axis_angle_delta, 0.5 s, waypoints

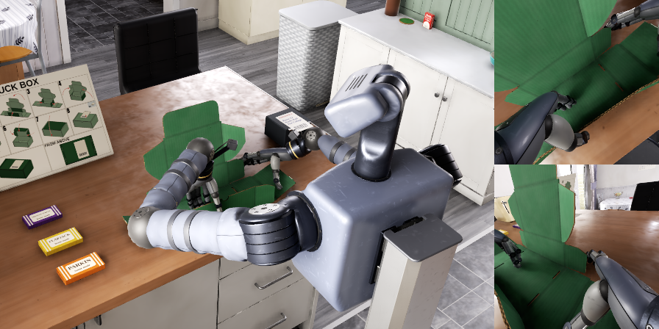R 624 -139 962, -21 64 -74, 95 31 0, 96, tips 15 -36 106, 21 129 107, 4 130 108, -12 131 104, -30 124 85. L 539 64 985, -46 -16 -87, -89 5 46, 66, tips 19 -23 125, 21 -104 125, 4 -104 126, -12 -106 122, -28 -104 102. Base. Camera -671 803 2129, 67 -47 -57, -54 -84 6

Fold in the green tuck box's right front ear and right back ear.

right position: -4.8 0.1 -0.2; rotation: -0.07 0.26 -0.96 0.8; thumb: 0.0 0.0 -0.1; index: 0.0 0.0 0.0; middle: 0.0 0.0 0.0; ring: 0.0 0.0 0.0; little: 0.0 0.1 -0.1
left position: 0.0 0.1 -1.2; rotation: -0.18 0.98 -0.10 2.4; gripper: 7.8; thumb: -0.1 0.7 -0.1; index: 0.0 -0.3 -0.1; middle: 0.0 -0.9 -0.1; ring: -0.1 -0.8 -0.3; little: 0.0 0.0 0.0
base: 0.0 0.0 0.1
